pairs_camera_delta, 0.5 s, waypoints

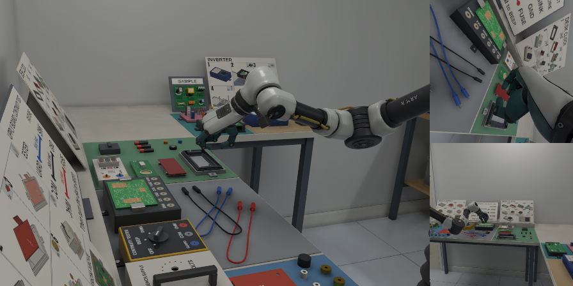R 2 14 1150, -8 70 71, -98 8 -19, 10, tips 18 29 107, 17 65 108, 6 43 75, -10 40 66, -21 39 60. Base. Camera 1328, 6 -95 -29

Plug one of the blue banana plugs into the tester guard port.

position x=+2 y=+67 z=+18 rotation rx=+18.2 ry=-24.7 rz=+0.2 grip=+1 thumb thumb_x=+0 thumb_y=+0 thumb_z=+0 index index_x=+0 index_y=+0 index_z=+0 middle middle_x=+0 middle_y=+0 middle_z=+0 ring ring_x=+0 ring_y=+0 ring_z=+0 little little_x=+1 little_y=+0 little_z=+0 | base forward=+0 left=+0 turn_left=+0.0
